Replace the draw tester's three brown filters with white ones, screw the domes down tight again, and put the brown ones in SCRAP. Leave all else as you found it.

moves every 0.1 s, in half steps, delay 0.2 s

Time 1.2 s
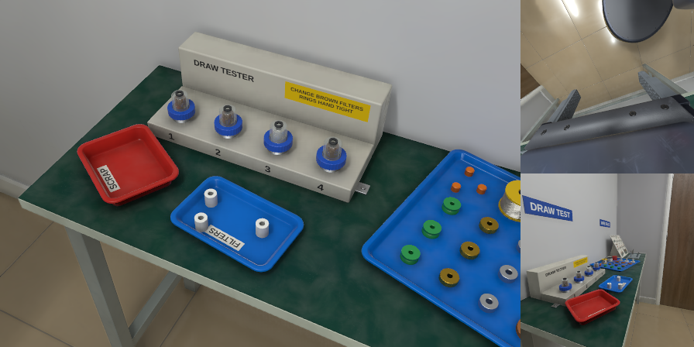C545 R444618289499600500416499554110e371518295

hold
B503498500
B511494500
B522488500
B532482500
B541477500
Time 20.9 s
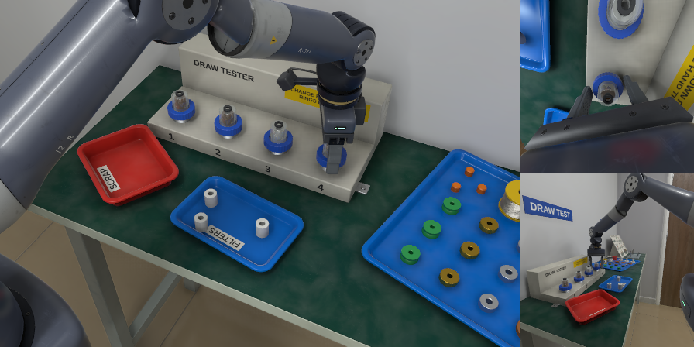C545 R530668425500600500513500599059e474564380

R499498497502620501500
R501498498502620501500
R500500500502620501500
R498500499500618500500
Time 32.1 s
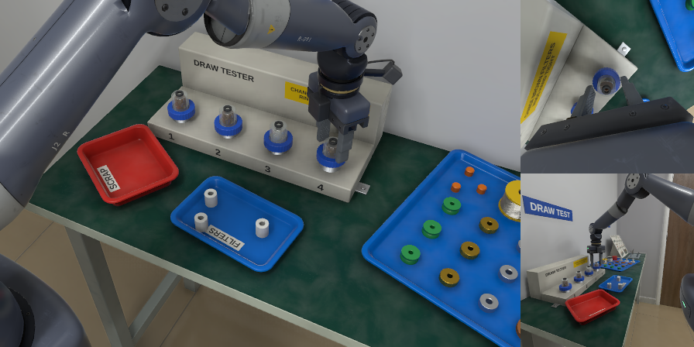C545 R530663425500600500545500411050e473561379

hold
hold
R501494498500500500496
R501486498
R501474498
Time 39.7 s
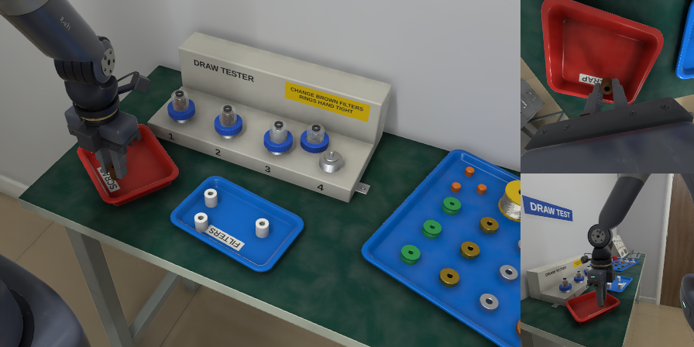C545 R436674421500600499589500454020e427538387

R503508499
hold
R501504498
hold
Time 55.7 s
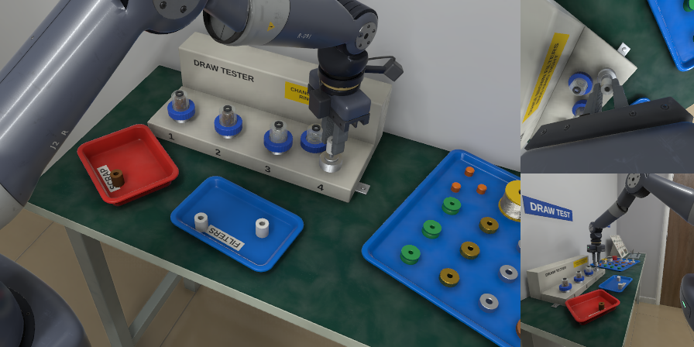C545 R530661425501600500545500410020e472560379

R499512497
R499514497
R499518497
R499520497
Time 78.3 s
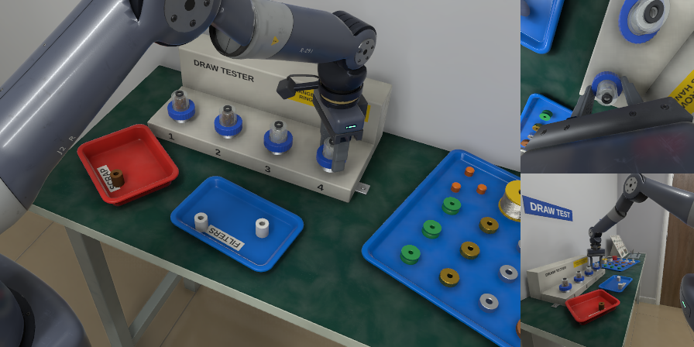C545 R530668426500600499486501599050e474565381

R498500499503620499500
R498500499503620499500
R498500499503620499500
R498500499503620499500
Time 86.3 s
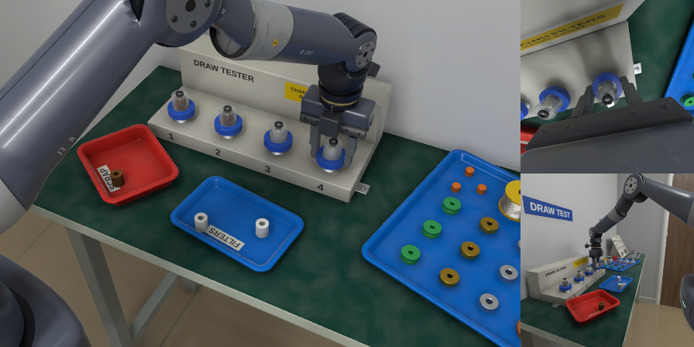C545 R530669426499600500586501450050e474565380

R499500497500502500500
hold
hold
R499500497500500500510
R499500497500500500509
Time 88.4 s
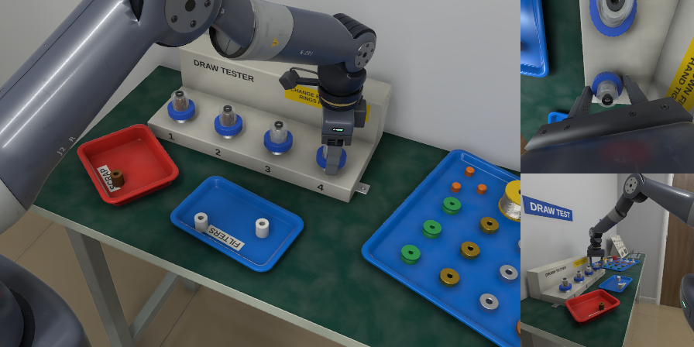C545 R530669426500600500499500600059e474565380

R499500497500384500500
R498498499500384500500
R498498499500402500500
R498498499500448500500
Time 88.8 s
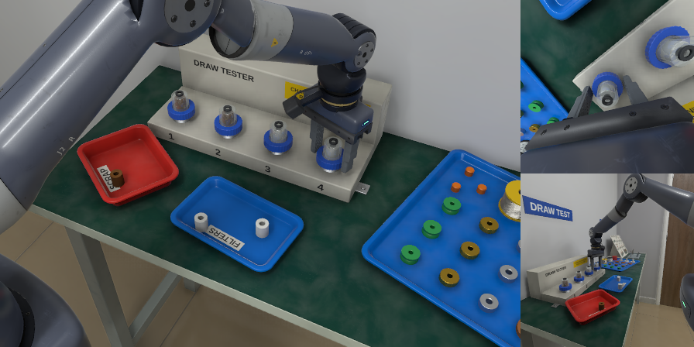C545 R530669426500600500423500564059e474565380

hold
hold
R499498497501502498486
hold
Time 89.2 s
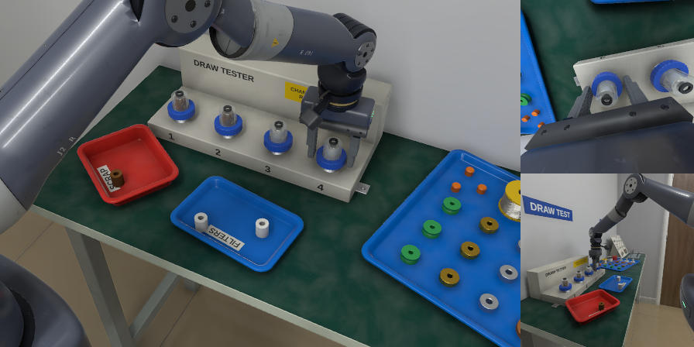C545 R530669426499600500406499534059e474565380

R500498500500500500500
hold
R500498500500502500500
R500500500500538500493
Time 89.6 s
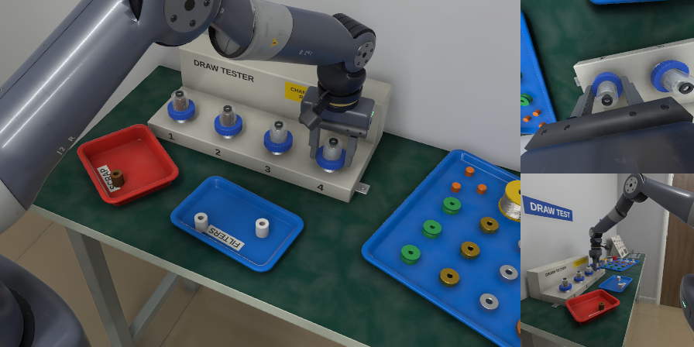C545 R530669425500600500406500535050e474565380

R500500500500582500504
R500500500500604500500
R500500500502610501500
R500500500502614501500
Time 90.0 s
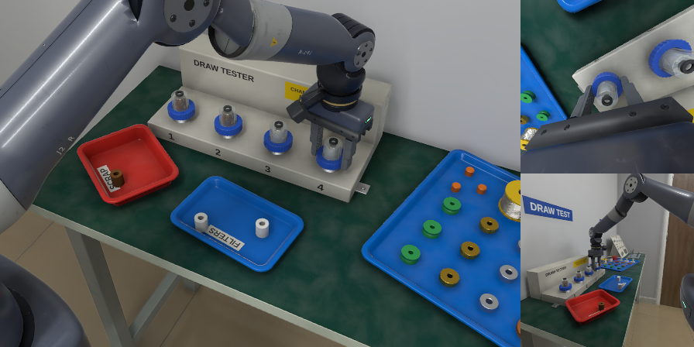C545 R530669425500600500426500568050e474565381

R499498497500472500500
R499498497
hold
hold
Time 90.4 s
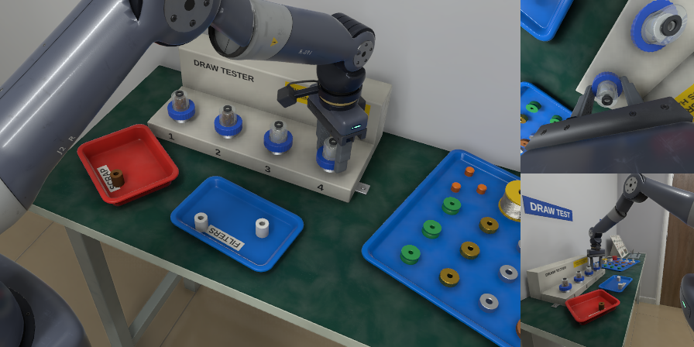C545 R530669426500600500448500585050e474565381

hold
R499498497500538500500
R499498497500574500500
R499498497500578500500
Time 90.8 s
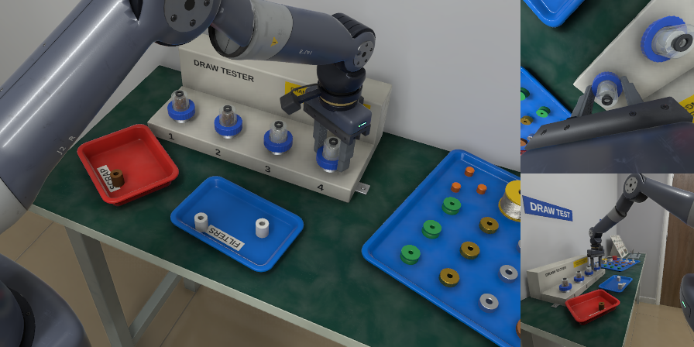C545 R530669426500600500442500582050e474565381

R499498497500562500500
R499498497502538501500
hold
hold
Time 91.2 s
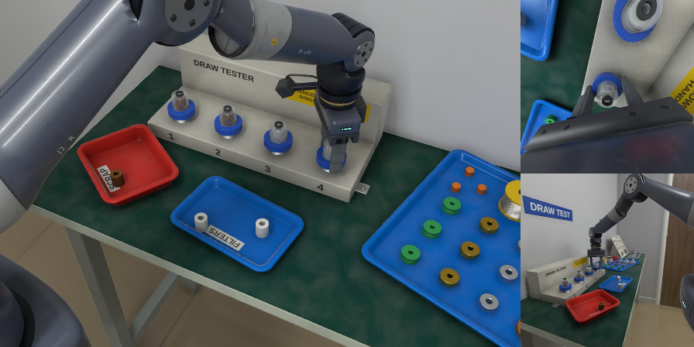C545 R530669426500600499484501599050e474565381

R501498498500510500517
hold
hold
hold
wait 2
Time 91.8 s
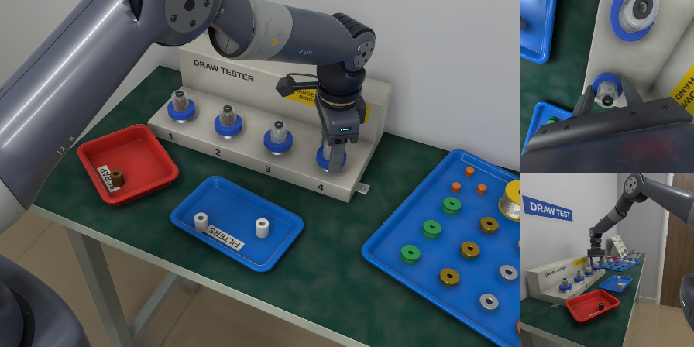C545 R530669426500600500487500599049e474565381

hold
hold
R498496499
R498484499
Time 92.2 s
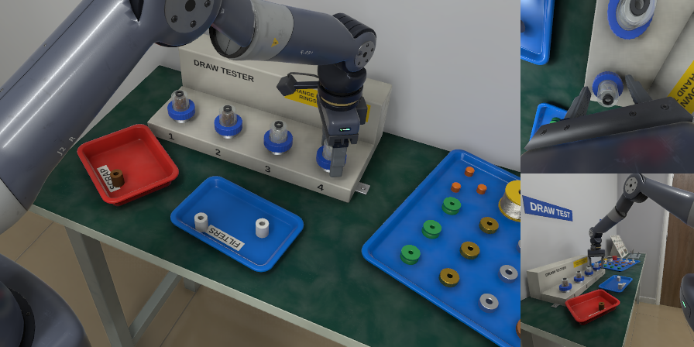C545 R530669425500600500491500600067e474565380

R498466499
R498444499
R494430500500508500500
R471432512500546500500
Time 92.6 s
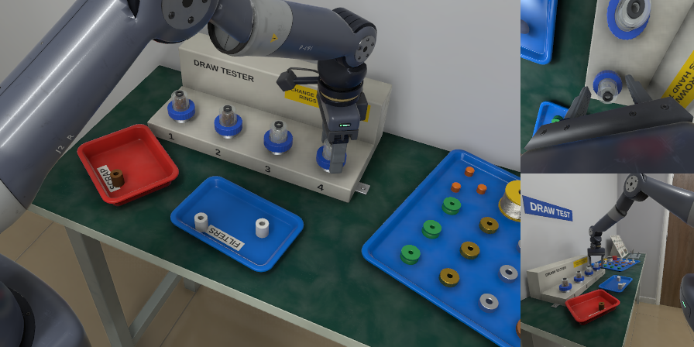C545 R530666425500600500491500600067e474563380

R442444525500586500500
R419468538502602501500
R405486545502606501500
R403498546501604503500
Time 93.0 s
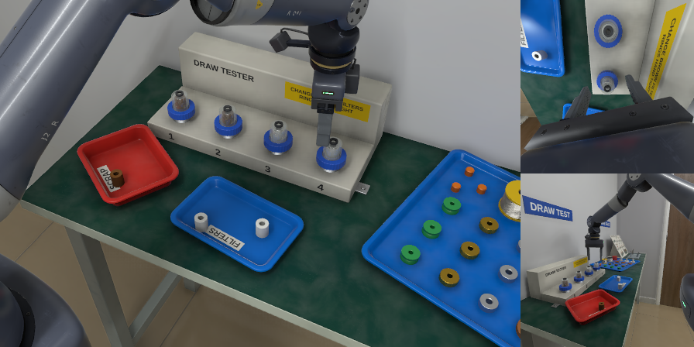C545 R526653428500600500514500599067e467554379

R403498546501604503500
R403500546500604500500
R403504546500604500500
R416522539502606501500
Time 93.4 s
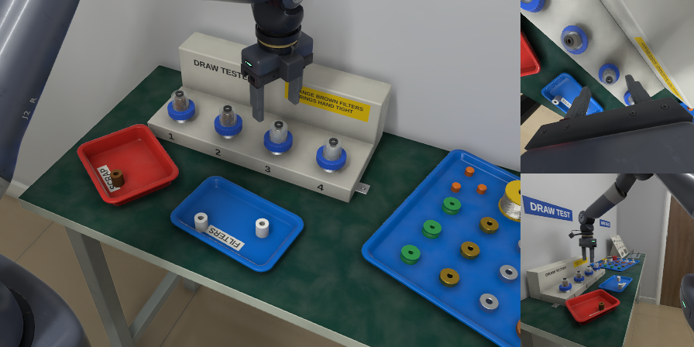C545 R503651438500600500585500552067e456548383

R436544527501600503500
R463558515501564503500
R488558503502524501500
R501550498
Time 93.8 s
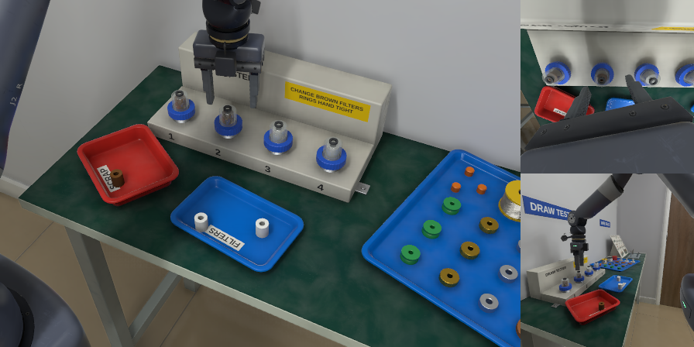C545 R485656447500600500597500477067e449548389

R501538498
R501524498
R501516498
hold
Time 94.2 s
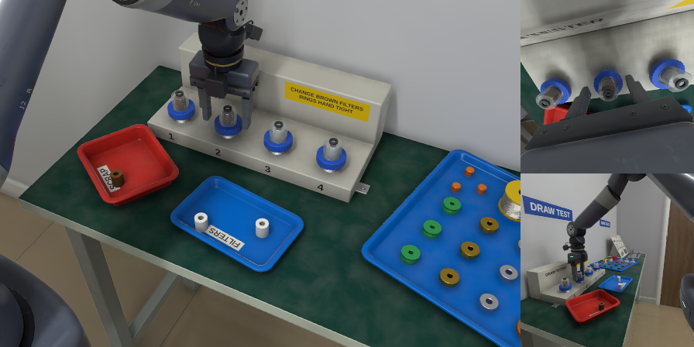C545 R484667448500600500594500467067e450553392

hold
R499498497
hold
R501498498500500500478
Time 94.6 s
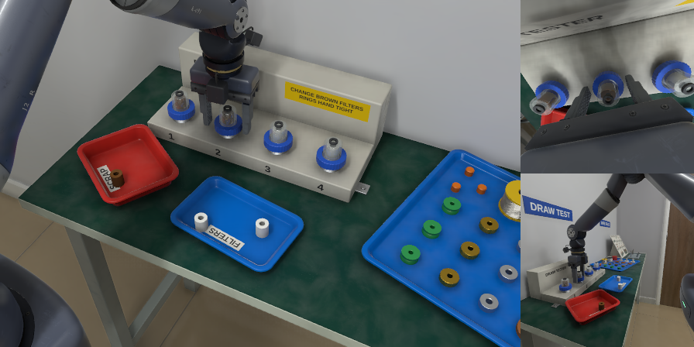C545 R484669448500600500595500467067e451555393

R501498498
hold
hold
hold
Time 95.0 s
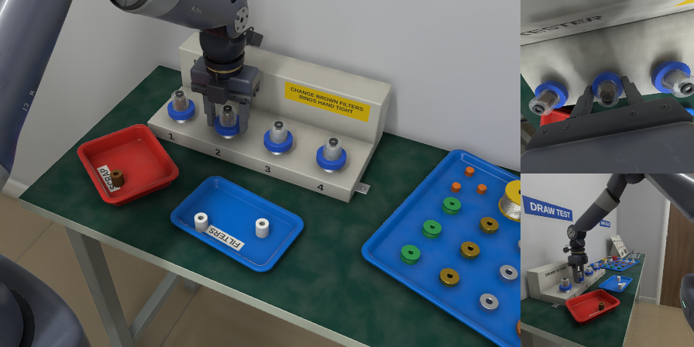C545 R484669448500600500595500467050e451555393

hold
R496498498500492500493
R496498498500450500500
R499498497500404500500
R499498497499380497500
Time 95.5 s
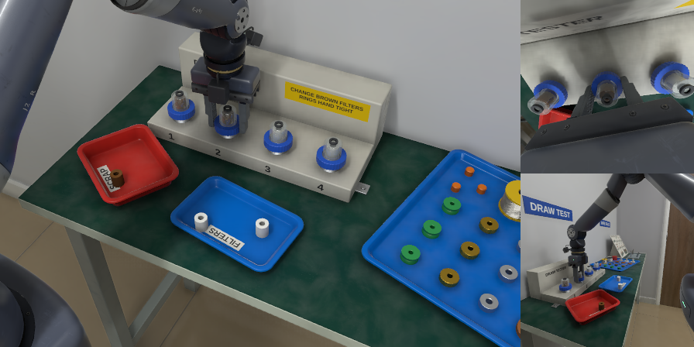C545 R484669448500600500596500473050e451555393

R499498497499376497500
R498498499499378497500
R498498499499380497500
R498498499501380498500
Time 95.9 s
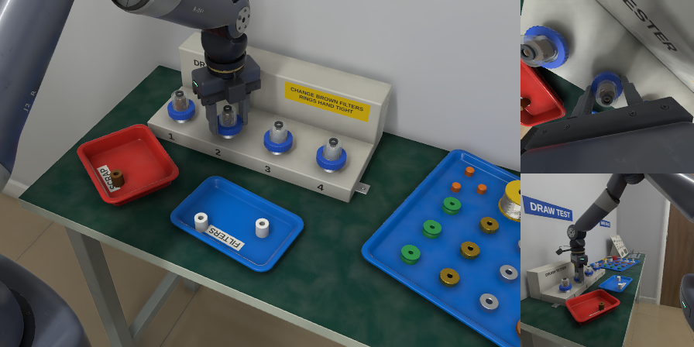C545 R484669448499600500583501556050e451555393

R496498498501378498500
R496498498501380498500
R496498498501378498500
R496498498501380498500
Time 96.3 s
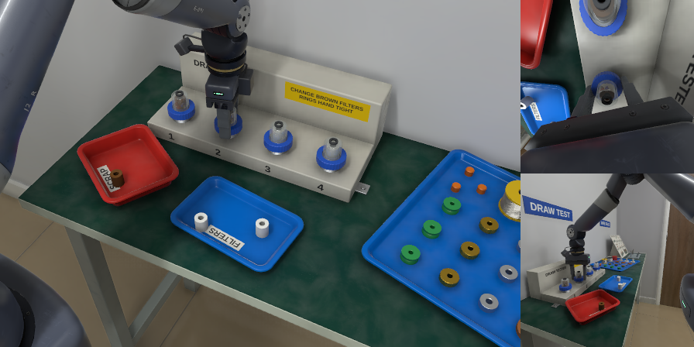C545 R485669448499600499520501598050e451555393

R496498498501380498500
R496498498500380500500
R497498497500380500500
R497498497500380500500
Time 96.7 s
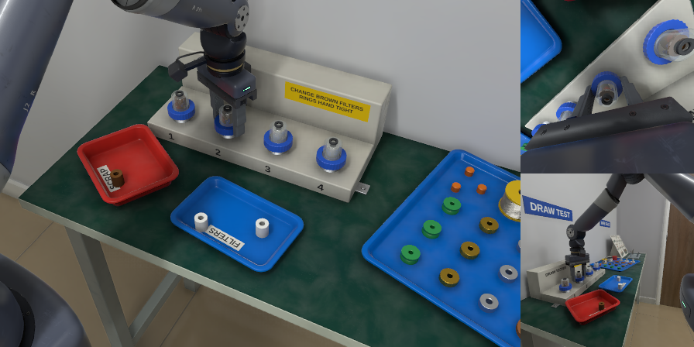C545 R485669448500600500427501568050e451555393

R497498497500380500500
R497498497500380500500
R497498497501380498500
R497498497501380498500
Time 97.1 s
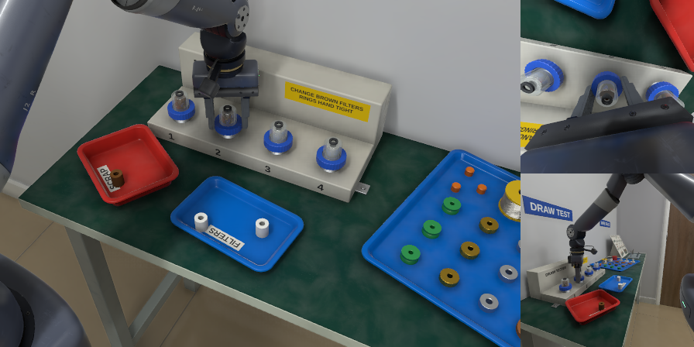C545 R484669448500600500401500485050e451555393

R497498497499380497500
R497498497499378497500
R497498497501380498500
R499498497501382498500
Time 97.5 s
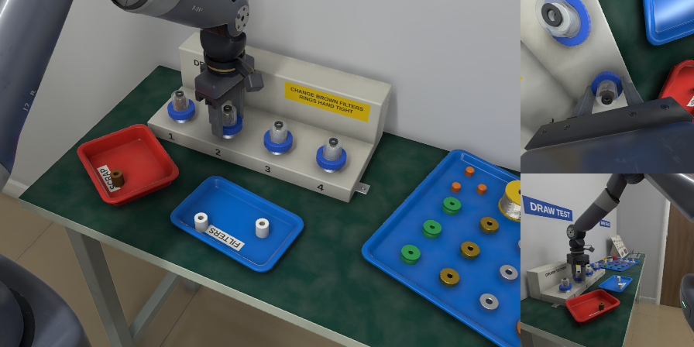C545 R484669448499600500441499420050e451555393

R499498497501380498500
R499498497501380498500
R499498497501388498500
R499498497501430498500
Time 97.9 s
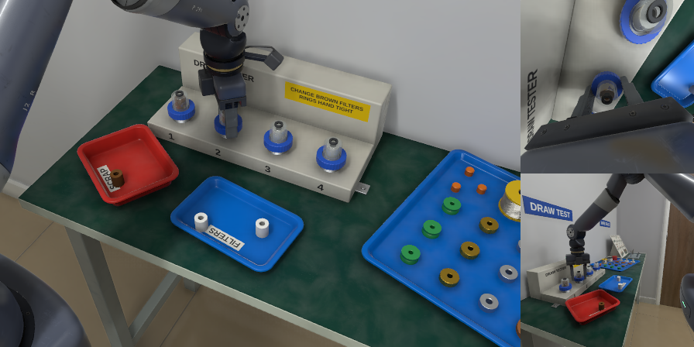C545 R484669448499600499526500403050e451555393

hold
hold
hold
R499498497502500501510
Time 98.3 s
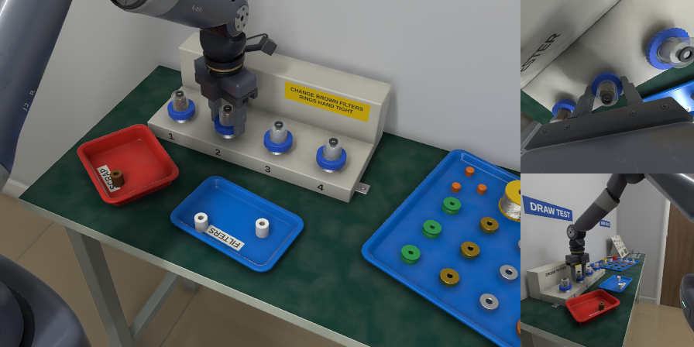C545 R484669448500600499572500430050e451555393

hold
hold
hold
R500498500500528500500
R500498500500574500500
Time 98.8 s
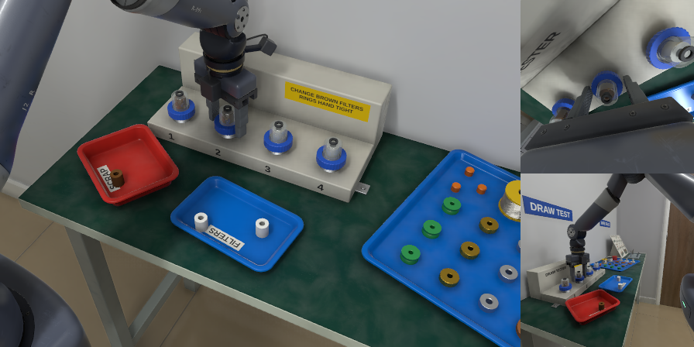C545 R484669448499600500572501431060e451554393

R501498498500608500500
R499498497500618500500
R499498497500620500500
R501498498502620501500
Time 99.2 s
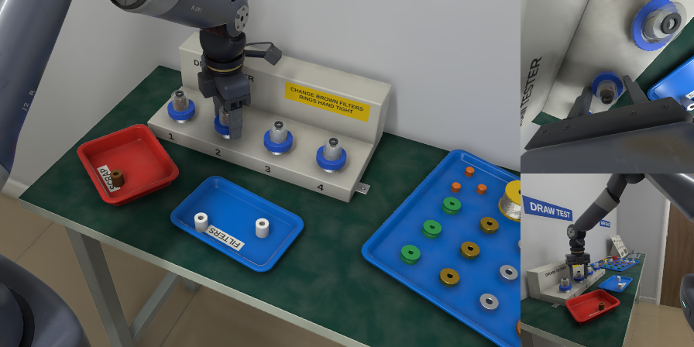C545 R484669448500600500532500405060e451554393

R501498498502618501500
R499498497501620503500
R498498499499622502500
R501498498500620500500
